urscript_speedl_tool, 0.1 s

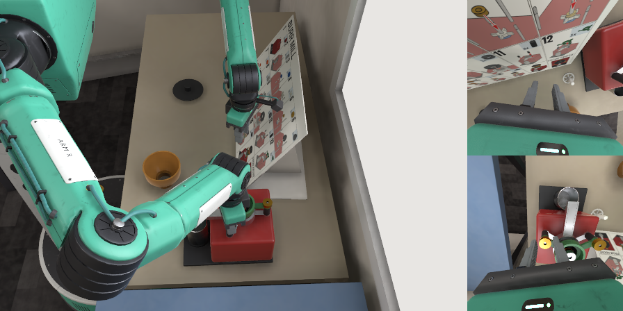R -7 957 525, 0 100 0, -27 0 96, 33. L 27 965 814, -1 100 -1, -43 -1 -90, 30. Base. Camera 1887, 0 79 61, 100 0 0

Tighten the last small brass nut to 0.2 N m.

speedl(in_tool([-0.003, -0.004, -0.002, -0.01, -0.01, -0.70]), a=5) # right
rq_move(237) # right
speedl(in_tool([0.000, 0.000, 0.000, 0.00, 0.00, 0.00]), a=5) # left
rq_move(185) # left
set_base([0.000, 0.000, 0.00])
